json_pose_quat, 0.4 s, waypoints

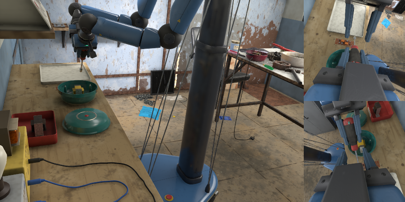R 480 -187 1017, 0 72 -70, 100 -2 -2, 50. L 482 -128 1007, 0 -68 -73, -100 0 0, 33. Base. Camera 665 1119 1350, -37 -83 -41, -93 37 8
{"right": {"position": [0.480, -0.187, 1.017], "rotation": [0.280, -0.661, -0.642, -0.270], "gripper": 0.050}, "left": {"position": [0.482, -0.128, 1.007], "rotation": [0.261, 0.659, -0.657, 0.259], "gripper": 0.033}, "base": [0.000, 0.000, 0.000]}

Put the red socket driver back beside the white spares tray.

{"right": {"position": [0.480, -0.150, 0.986], "rotation": [0.280, -0.661, -0.642, -0.269]}, "left": {"rotation": [0.260, 0.658, -0.657, 0.259], "gripper": 0.001}}
